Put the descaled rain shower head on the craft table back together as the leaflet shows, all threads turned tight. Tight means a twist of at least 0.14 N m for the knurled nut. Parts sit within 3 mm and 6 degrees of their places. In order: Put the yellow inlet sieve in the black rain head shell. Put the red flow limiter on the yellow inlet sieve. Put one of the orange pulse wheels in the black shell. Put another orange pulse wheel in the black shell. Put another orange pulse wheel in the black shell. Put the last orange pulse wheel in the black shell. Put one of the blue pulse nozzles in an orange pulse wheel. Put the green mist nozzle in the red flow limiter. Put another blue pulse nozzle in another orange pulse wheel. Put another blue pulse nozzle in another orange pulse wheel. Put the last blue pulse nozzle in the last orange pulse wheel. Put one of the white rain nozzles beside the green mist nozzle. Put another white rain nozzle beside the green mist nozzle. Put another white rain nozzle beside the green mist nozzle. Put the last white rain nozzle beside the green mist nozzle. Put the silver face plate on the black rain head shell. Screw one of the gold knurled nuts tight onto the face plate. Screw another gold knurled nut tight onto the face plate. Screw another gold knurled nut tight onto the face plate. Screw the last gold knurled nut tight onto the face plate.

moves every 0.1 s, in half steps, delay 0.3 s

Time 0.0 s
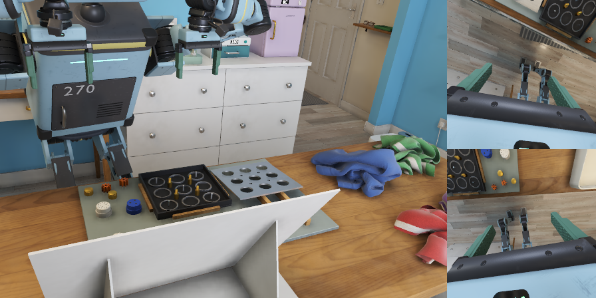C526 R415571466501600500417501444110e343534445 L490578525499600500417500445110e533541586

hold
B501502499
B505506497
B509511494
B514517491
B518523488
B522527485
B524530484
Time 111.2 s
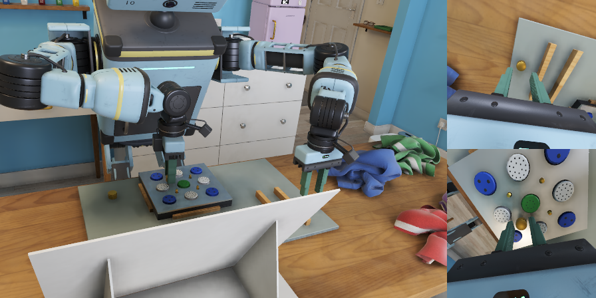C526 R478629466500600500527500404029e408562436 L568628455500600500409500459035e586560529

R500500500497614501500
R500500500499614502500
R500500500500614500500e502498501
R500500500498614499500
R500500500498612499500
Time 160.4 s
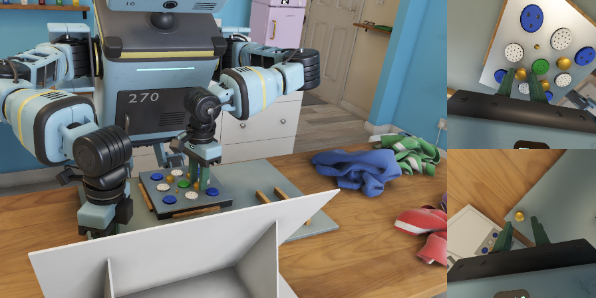C526 R459626390500600500516500599037e398565436 L497630459500600501427500568029e559560500

L500502500500386500500e498496499
L499500497497388501500
L498500499497386501500e499486502
L500500500499386502500
L500498500499386502500
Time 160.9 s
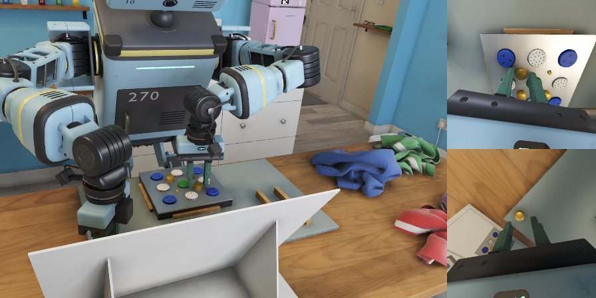C526 R459626390500600500516500599037e398564436 L496630459500600500405500469029e559558501

L500502500499386502500e498492499
L501500498500386500500
L500500500500388500500e494486499
L500498500499420502500
L500500500500468500500
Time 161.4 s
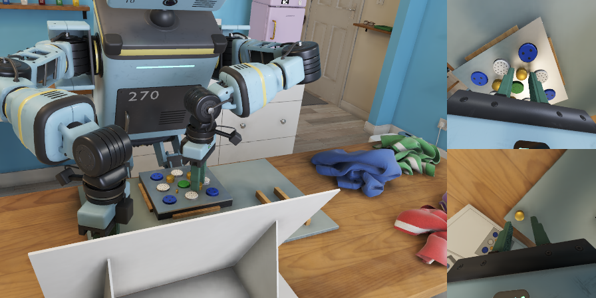C526 R459626390500600500516500599037e398564436 L496630459499600499471499404029e559556501

L500500500500492500500
L500500500
hold
L500500500500504500481
L500500500500534500500
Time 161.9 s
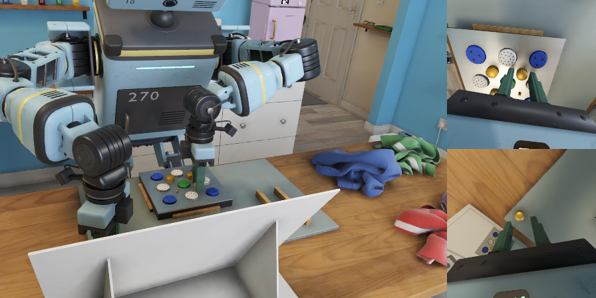C526 R459626390500600500516500599037e398564436 L496630459500600500528500404029e558554500

L500500500500578500500
L499498502501604498500e503506499
L499498502501612498500
L499500502501610498500e504504502
L499500502502610501500
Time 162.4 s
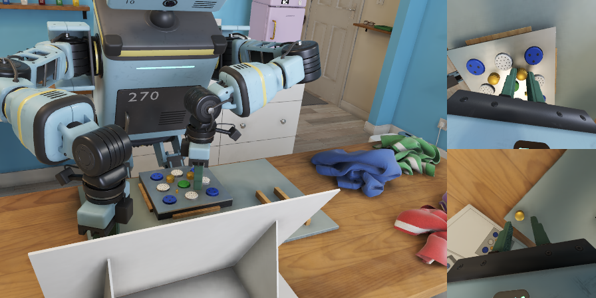C526 R459626390500600500516500599037e398564436 L497630459499600499500499400020e558556501

L500500500503612499500
L500500500501612498500e499510497
L500500500501612498500
L498500499500612500500e502504501
L498500499502610501500
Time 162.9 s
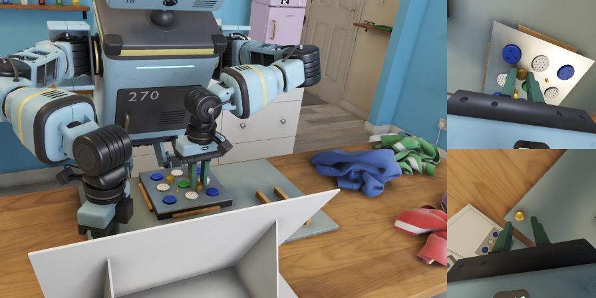C526 R459626390500600500516500599037e398564436 L497630459499600500414499449020e559558501

L498500499503612499500
L498500499501612498500e502502501
L497500501500612500500
L497500501500612500500
L497500501500610500500e502502501
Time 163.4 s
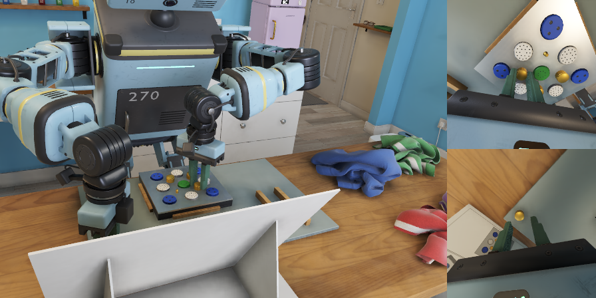C526 R460626390500600500516500599037e398564436 L497630459500600501418499558020e559560501

L497500501500612500500
L497500501501612498500
L497500501503612499500e500502500
L497500503503612499500
L497500503503612499500
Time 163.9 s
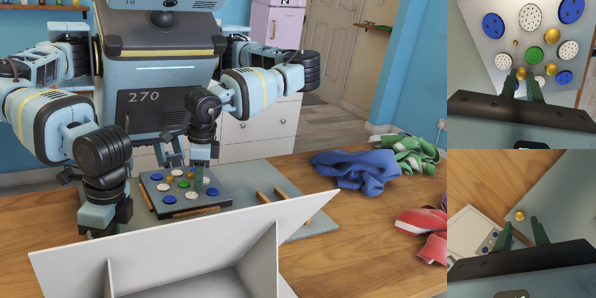C526 R459626390500600500516500599037e398564436 L497630459500600500498500600020e560561501

L497500503503612499500e502502501
L498500504502612501500
L498500504502612501500
L498500504503612499500e500502500
L498500504501610498500
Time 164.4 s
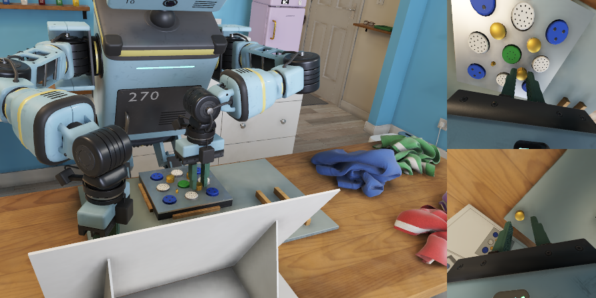C526 R459626390500600500516500599037e398564436 L497630458501600500586499551020e559562500

L499500502501610498500
L499500502503608499510e500500500
L499500502501546498509
L501500503500456500500
L502500501500402500500e500496500
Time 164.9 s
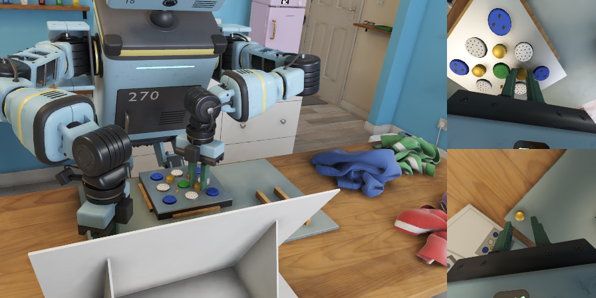C526 R459626390500600500516500599037e398564436 L497631458500600499588499452020e560564501

L502500501500390500500
L500500500500388500500
L500500500499388502500e496494498
L500500500499388502500
L500500500497388501500
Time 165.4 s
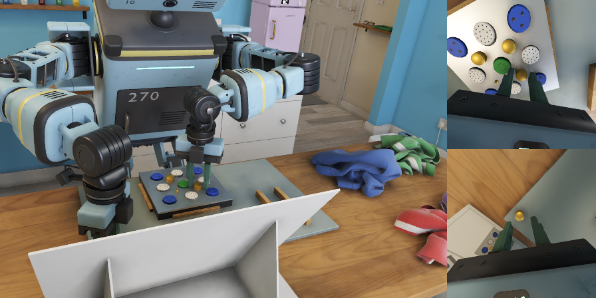C526 R459626390500600500516500599037e398564436 L497630459501600500600499494029e560563501

L500500500500386500500e498496499
L500500500500388500500
L500500500500388500500e496492498
L499500502499386502500
L500498500499386502500
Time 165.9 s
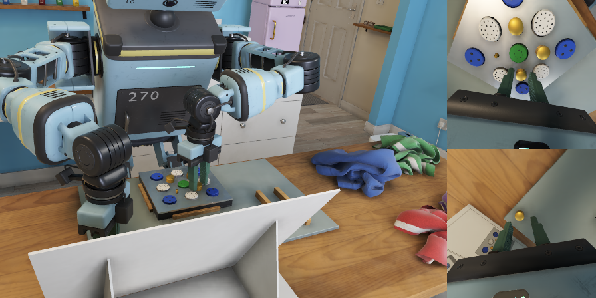C526 R459626390500600500516500599037e398564436 L497631459500600500563499578029e560562500

L500500500500388500500e498496499
L500502500500388500500
L500500500500388500500e498492499
L500500500499386502500
L498498499497388501500
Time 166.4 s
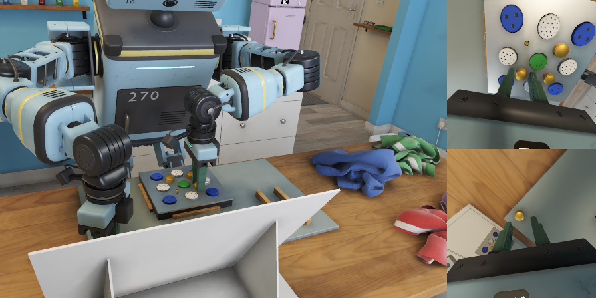C526 R459626390500600500516500599037e398564436 L497630459500600501454499589029e559561500

L500498500500422500500e499488502
L500500500500466500500
hold
L499504502
L500500500500502500481
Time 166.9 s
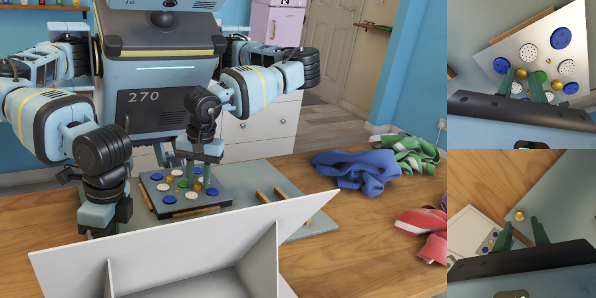C526 R459625390500600500516500599037e398564436 L497630459500600500402500521029e559559501

L500500500500534500500
L500500500500578500500
L497500501502604501500
L497500501503614499500e500502500
L497500501500614500500
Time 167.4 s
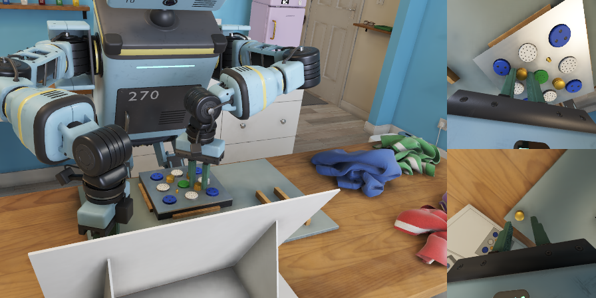C526 R459626390500600500516500599037e398564436 L497631459500600500405500530021e559559501

L497500501500614500500
L497500501500614500500e502504501
L497500501503614499500
L497500501503614499500
L497500501500614500500e502502501
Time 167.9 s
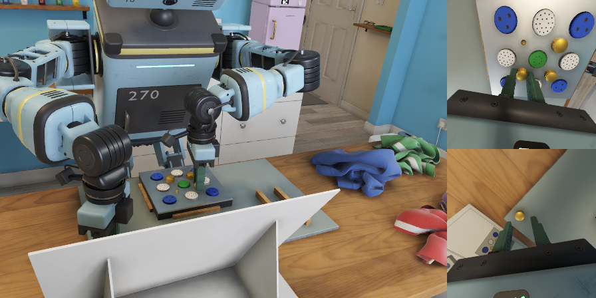C526 R459626390500600500516500599037e398564436 L497631459500600500485500599021e559561501

L497500501500614500500
L499500502503614499500
L499498502503614499500
L499498502503614499500e502498501
L500500500500614500500
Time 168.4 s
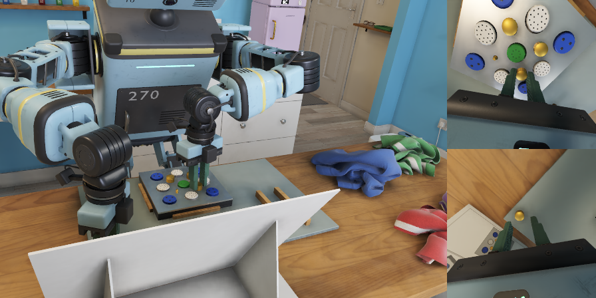C526 R459626390500600500516500599037e398564436 L497631458501600500579500562021e560562501

L498500499500612500500
L498500499500612500500e500502500
R500502500 L500500500500468500500
hold
hold
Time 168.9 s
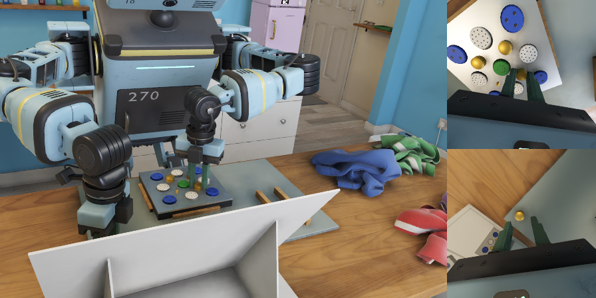C526 R459626390500600500516500599037e398564436 L497631459500600499593500463022e560564501

hold
hold
R497514497
R493530495
R495534496
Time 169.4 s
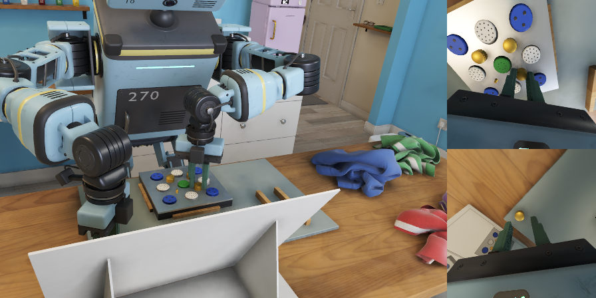C526 R459626390500600500516500599037e398564436 L497630459500600500599500487020e560563501

R498528499
R500518500
R500512500500500500473 L500500500500500500510
R500506500
hold
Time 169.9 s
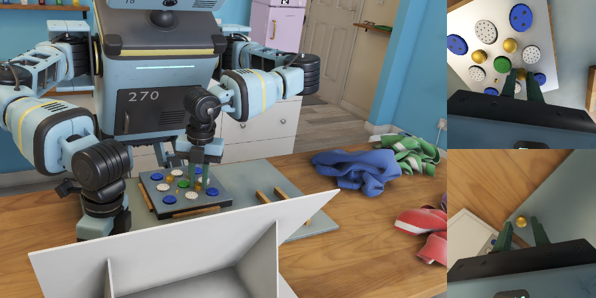C526 R459633390500600500516500599037e398567436 L497630459500600500599500487020e560563501

hold
R500500500500496500500
R501492503500478500500 L502490501
R504482506500456500500 L505478502500496500500
R511468520500434500500 L514458508500476500500
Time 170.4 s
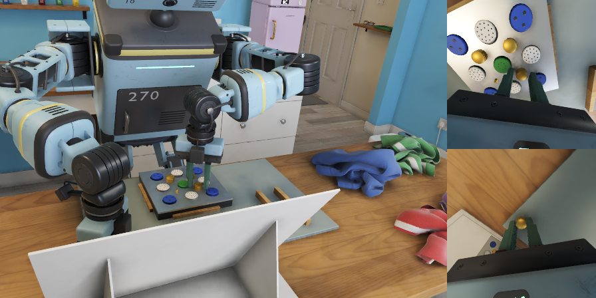C526 R459634390500600500515500599020e398568436 L497630459500600500599500487030e560563501

R516462538502418501500 L528444517500452500500
R523464556502412501500 L546444525499426502500e541460536
R529470568503412499500e494490499 L562452532499410502500e552462550
R530478575503412499500e493484501 L571464538499404502500e557474558
R532482576503412499500 L576476540500402500500e559482564
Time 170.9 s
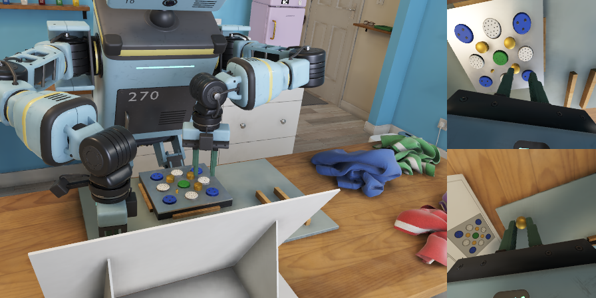C526 R461627395500600499461501592020e396566436 L501621461501600500599500512030e563559503

R531486577502412501500 L578488541502402501500e556486566
R531488577502412501500 L579492539500402500500
R533492578502412501500 L573502539500402500500
R533496578502410501500 L563510535500404500500
R532496576502412501500 L542514523502420501500e524504539
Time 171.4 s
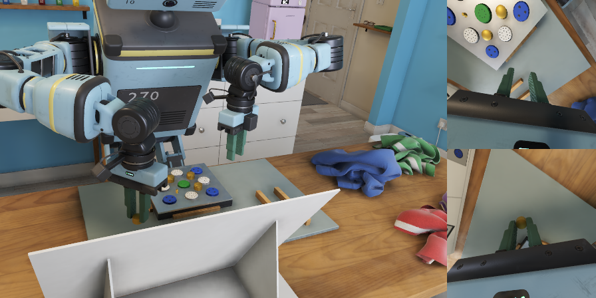C526 R469622416500600499406501533020e395562436 L521613471500600500551500586030e578552519

R531500577502412501500 L523514512502438501500e511498520
R531502577503412499500 L509508504500464500500
R531504577503412499500
R528508569502412501500e534498502
R524512559502412501500
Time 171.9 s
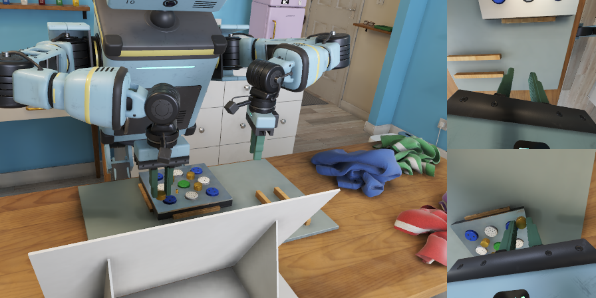C526 R477621435500600499409500459020e400562436 L533616478500600500484500599030e587553532

R517512540502426501500
R509512524502444501500
R503506508501470498500
hold
hold
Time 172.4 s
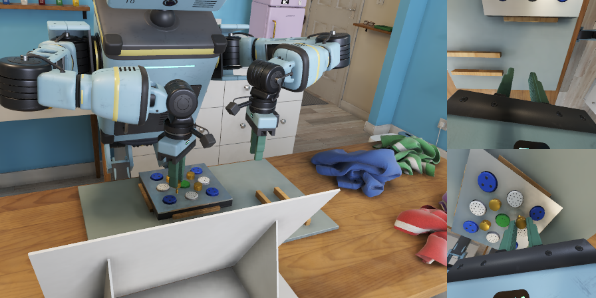C526 R484624453500600500470500405020e409563436 L533616478500600500479500598030e587553532

R500500500500500500500
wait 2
R500504500
R501506498
R501508498
R500508500
R499510502
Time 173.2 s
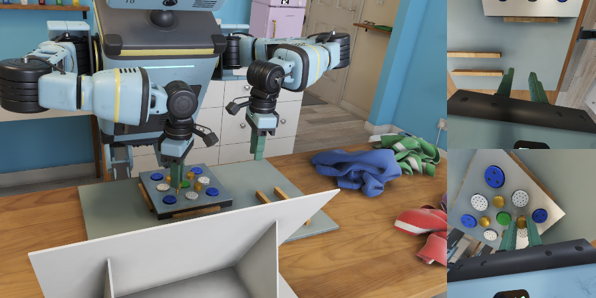C526 R484624453501600500479500402020e409564436 L533616478500600500479500598030e587553532

R500510500
R500510500
R500508500
R500506500
hold
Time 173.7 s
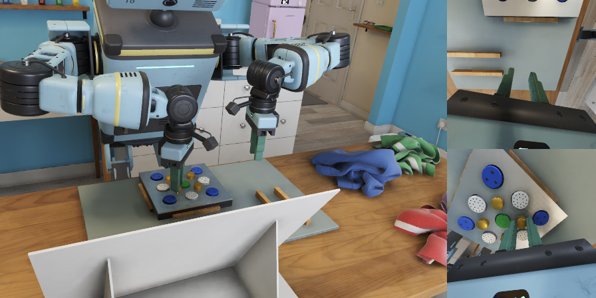C526 R484627453501600500479500402020e409565436 L533616478500600500479500598030e587553532

hold
R500506500499546502500
R500506500499594502500
R500506500498612499500e500494500
R500506500498616499500
R500506500500614500500
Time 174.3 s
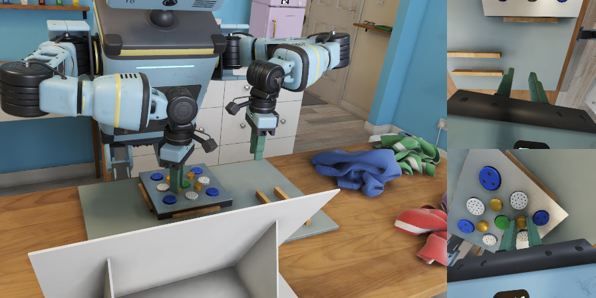C526 R484627453500600500466500406020e409565436 L533616478500600500479500598030e587553532

R500506500500614500500
R502506501498614499500
R500506500497614501500e506496501
R500506500500614500500
R500506500500614500500
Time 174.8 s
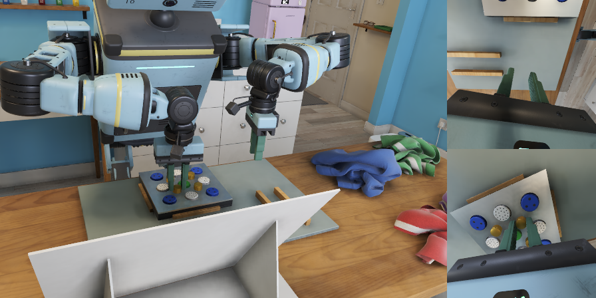C526 R484628453500600500401500483020e410565436 L533616478500600500479500598030e587553532

R500506500498614499500
R500506500498616499500e502496501
R500506500498614499500
R500506500500614500500
R500506500500614500500
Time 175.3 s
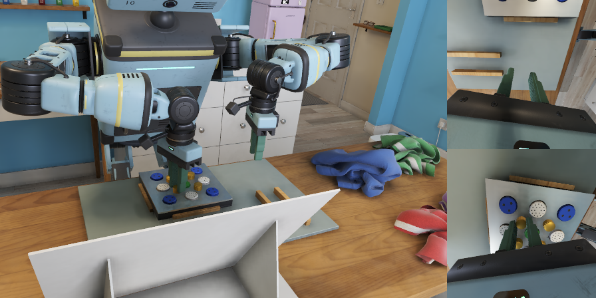C526 R484628453500600500437500578020e410565436 L533616478500600500479500598030e587553532

R500506500500614500500e502494501
R500506500497616501500
R500506500497614501500
R500506500500616500500
R500504500500616500500
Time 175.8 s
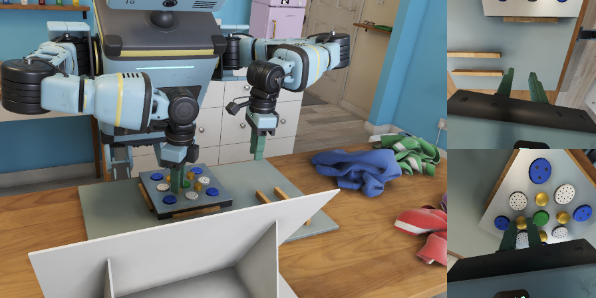C526 R484628453500600500527500596020e410563436 L533616478500600500479500598030e587553532

R500504500498614499500e502496501
R500504500498614499500
R500504500498616499500
R500504500500614500500e500496500
R500504500500614500500
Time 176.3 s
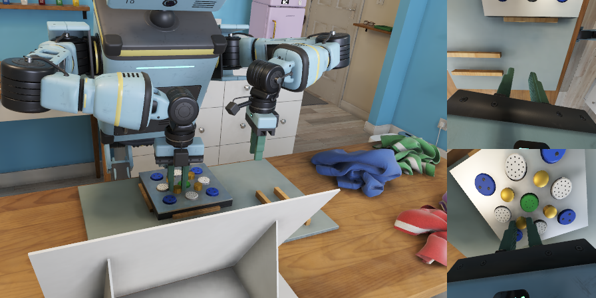C526 R484628453500600500599500513020e410563436 L533616478500600500479500598030e587553532

R500506500498598499510
R500506500500520500509
R502504501502436501500
R502500501502396501500e506500501
R502500501500388500500
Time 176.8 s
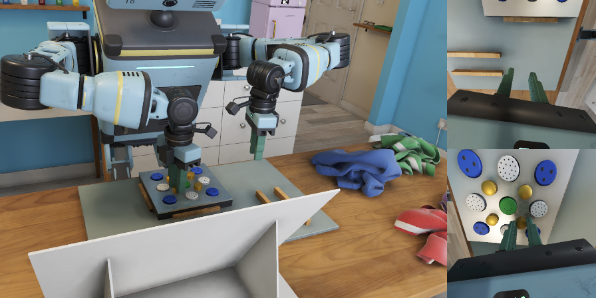C526 R484628453500600500563500422021e410562437 L533616478500600500479500598030e587553532

R500500500500386500500 L500500500
R500498500502386501500
R500500500502386501500e502498501
R499500502503384499500
R499500502503386499500
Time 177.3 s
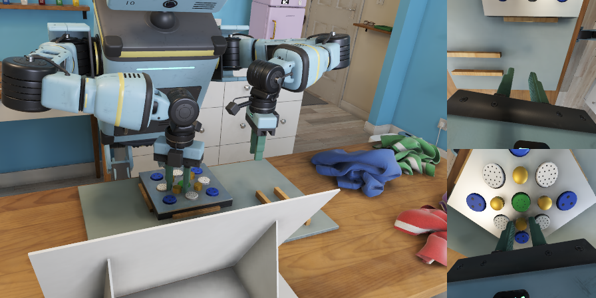C526 R484628453500600500600500496029e410563436 L533616478500600500479500598030e587553532

R500502500502386501500
R501500498500386500500
R500500500500386500500e500500500
R499500502503386499500
R500500500503386499500
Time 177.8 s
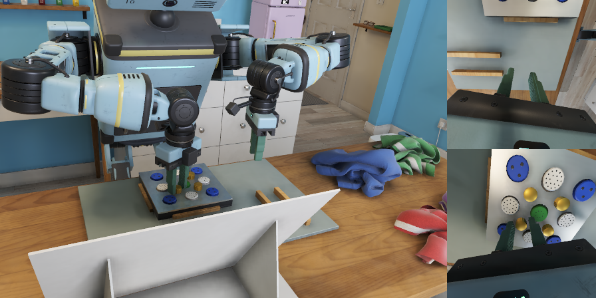C526 R484628453499600500552500585029e410564436 L533616478500600500479500598030e587553532

R498500499502386501500e500500500
R500500500502386501500
R500500500502386501500
R500500500500388500500
R500500500500386500500e500500500
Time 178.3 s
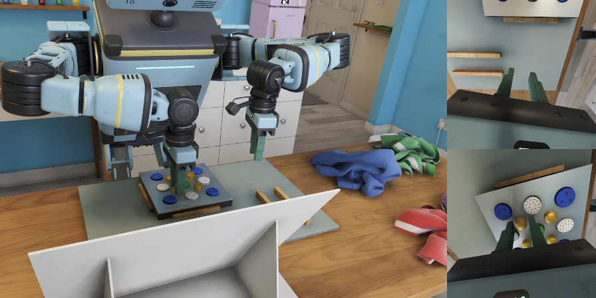C526 R484628453500600500460500591029e410565436 L533616478500600500479500598030e587553532

R500500500502386501500
R500500500502386501500
R501500498502386501500e502496501
R501500498502386501500
R500500500502386501500
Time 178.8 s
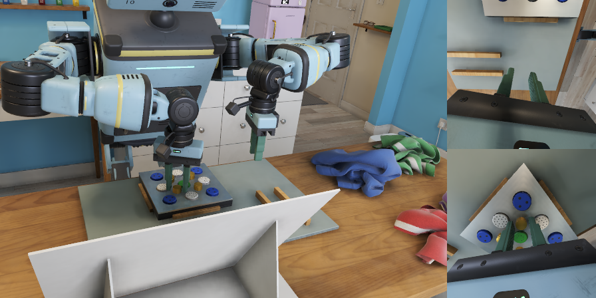C526 R484628453500600499400500498029e410565436 L533616478500600500479500598030e587553532

R500502500502388501500
R500500500502386501500
R500500500502388501500e500498500
R500500500500420500500
R500500500500464500500
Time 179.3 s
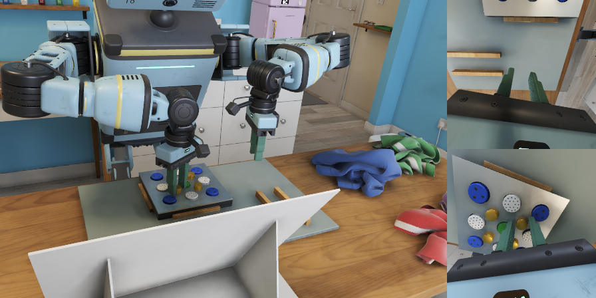C526 R484628453500600500454500411029e410566436 L533616478500600500479500598030e587553532

R500500500
hold
R500500500500504500481
R500500500500536500500
R500500500498580499500
